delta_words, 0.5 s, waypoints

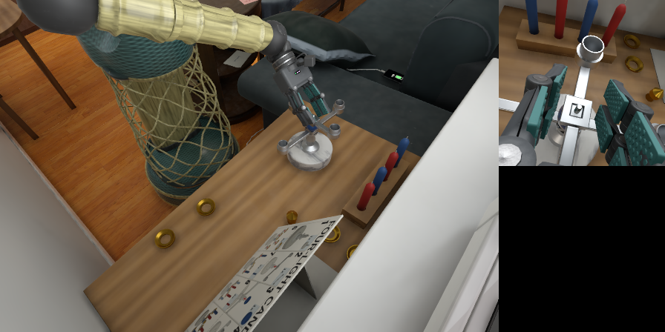R 127 573 596, 47 65 -60, -79 0 -62, 43. Base. Camera 752, -7 80 60, 100 9 0

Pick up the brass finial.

R left 1 up 14 away 2 tipaway 0 open 3 B500500500
